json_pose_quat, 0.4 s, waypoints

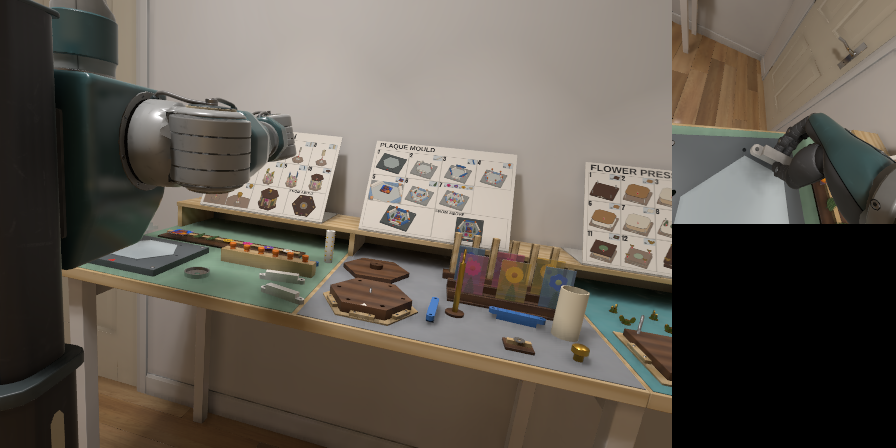R 534 238 65, 1 0 -100, 65 76 0, 12, tips 15 30 124, 24 56 126, 6 59 125, -10 43 56, -22 41 51. Base. Camera -441 -377 334, 98 7 -20, 10 -99 10
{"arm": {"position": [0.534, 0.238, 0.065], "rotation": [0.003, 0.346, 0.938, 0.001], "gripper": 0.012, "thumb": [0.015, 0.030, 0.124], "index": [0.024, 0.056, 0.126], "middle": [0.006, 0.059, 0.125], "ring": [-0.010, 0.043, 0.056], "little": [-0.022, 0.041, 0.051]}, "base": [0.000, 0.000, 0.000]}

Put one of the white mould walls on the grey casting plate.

{"arm": {"position": [0.528, 0.246, 0.051], "rotation": [-0.011, 0.367, 0.930, 0.031], "gripper": 0.000, "thumb": [0.017, 0.039, 0.122], "index": [0.022, 0.050, 0.124], "middle": [0.006, 0.056, 0.124], "ring": [-0.011, 0.042, 0.056], "little": [-0.021, 0.041, 0.051]}}
